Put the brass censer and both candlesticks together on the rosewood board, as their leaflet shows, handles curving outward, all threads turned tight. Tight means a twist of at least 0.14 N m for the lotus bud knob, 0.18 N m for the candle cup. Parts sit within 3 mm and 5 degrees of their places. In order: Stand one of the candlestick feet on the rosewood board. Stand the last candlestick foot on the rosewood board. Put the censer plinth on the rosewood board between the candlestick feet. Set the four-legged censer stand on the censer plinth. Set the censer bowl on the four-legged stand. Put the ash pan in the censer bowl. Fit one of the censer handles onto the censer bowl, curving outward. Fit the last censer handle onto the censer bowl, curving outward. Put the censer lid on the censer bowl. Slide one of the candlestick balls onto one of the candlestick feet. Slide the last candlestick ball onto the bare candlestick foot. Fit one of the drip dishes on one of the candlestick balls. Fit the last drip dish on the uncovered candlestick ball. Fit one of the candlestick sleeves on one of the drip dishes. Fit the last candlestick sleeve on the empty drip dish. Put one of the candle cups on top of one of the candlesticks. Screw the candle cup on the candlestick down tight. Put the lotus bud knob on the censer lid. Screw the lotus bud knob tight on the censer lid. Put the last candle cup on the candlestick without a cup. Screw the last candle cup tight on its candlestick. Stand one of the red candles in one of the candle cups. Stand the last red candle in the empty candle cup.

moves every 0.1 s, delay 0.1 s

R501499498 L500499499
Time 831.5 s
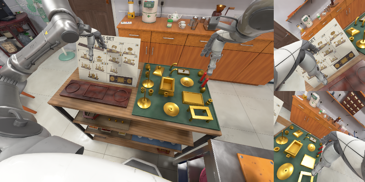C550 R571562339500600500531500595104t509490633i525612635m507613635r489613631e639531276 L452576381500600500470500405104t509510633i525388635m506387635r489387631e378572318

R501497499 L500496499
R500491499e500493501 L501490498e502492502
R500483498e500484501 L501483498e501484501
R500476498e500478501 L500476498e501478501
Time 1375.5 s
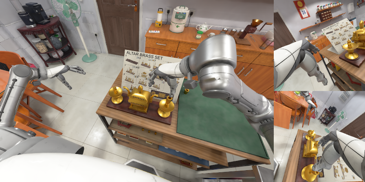C550 R530585327500600500429500570081t511503634i525601637m507599635r489543571e619584289 L410617370544589512445538426104t509510633i525388635m506387635r489387631e373609264

R543488530500511500500t502510500i500493499m500489500e517492489
R545495532500511500500t502510500i500490500m500489500e515497487
R545499532500511500500t502510500i500490500m500494500e514498487
R545500532500512500500t500503500i500489500m500495500e513497488
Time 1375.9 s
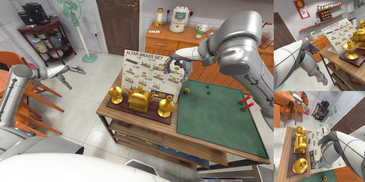C550 R547578339499600500440500580059t513515634i526593635m506586636r489543571e626579285 L410617370544589512445538426104t509510633i525388635m506387635r489387631e372609264

R545501532501512499500t500502500i500490500m500496500e509498491
R545500532501511499500t500502500i500495500e508496493
R545500532501511499500t500500499i500499500m500499500
R544500532501512499500t500507499i500497500m500496499r500500499
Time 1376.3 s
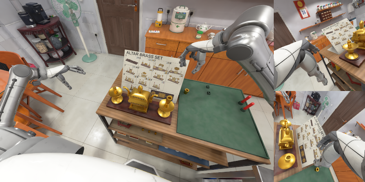C550 R568579355499600499455501590044t514520634i526581635m506580635r489543571e632577280 L410617370544589512445538426104t509510633i525388635m506387635r489387631e372609264

R545501533501512500500t500501500i500498500m501500500r500501500
R544503532501511500500t500502500m500499500
R539511528501510499500t500499501m500502501r500500501
R533520523501509499500m500501500
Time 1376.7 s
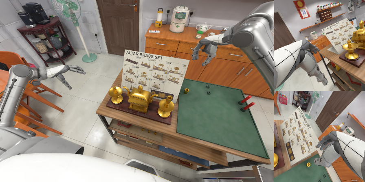C550 R584579368499600499469501595040t514523634i526580635m507579635r489544571e633575280 L410617370544589512445538426104t509510633i525388635m506387635r489387631e372609264

R524529516501507499500t500499500
R515534510501504499500
R507537504
R503538501
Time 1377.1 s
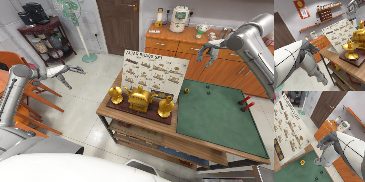C550 R595590376499600499479501598042t514522634i526580635m507580635r489543572e632579279 L410617370544589512445537426104t509510633i525388635m506387635r489387631e372609263

R500538499501501500500
R500536498
R500529498
R500521498
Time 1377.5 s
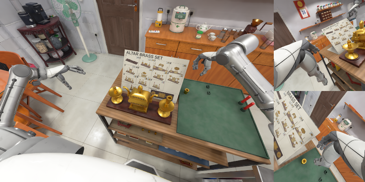C550 R596606376499600499480500598042t514522634i526580635m507580635r489543572e631587275 L410617370544589512445537426104t509510633i525388635m506387635r489387631e372609263

R500511499
R501505499
hold
hold
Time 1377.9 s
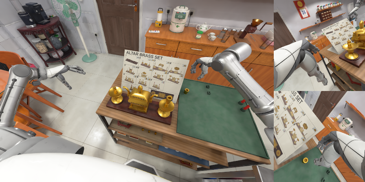C550 R596612376499600500480500598042t514522634i526580635m507580635r489543572e630591273 L410617370544589512445537426104t509510633i525388635m506387635r489387631e372609263

hold
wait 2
R500509499500499500500
R499520499
R499527499
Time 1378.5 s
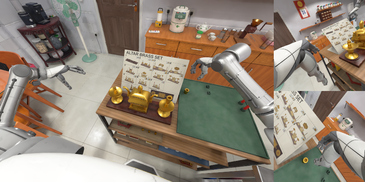C550 R596614376500600500479500598042t514522634i526580635m507580635r489543572e630591273 L410617370544589512445538426104t509510633i525388635m506387635r489387631e372609264

R501529498
R501529498
R500529498
R500529499501500499500
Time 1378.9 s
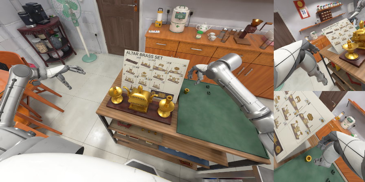C550 R595626376499600499479501598042t514522634i526580635m507580635r489543572e628597270 L410617370544589512445537426104t509510633i525388635m506387635r489387631e372609263

R500530499
R501529499
R501528498
R501526498
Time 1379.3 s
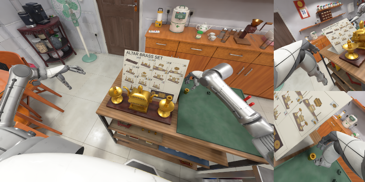C550 R595639376500600500479500598042t514522634i526580635m507580635r489543572e625603268 L410617370544589512445537426104t509510633i525388635m506387635r489387631e372609264

R500523499
R500519499
R500513498
R501507498
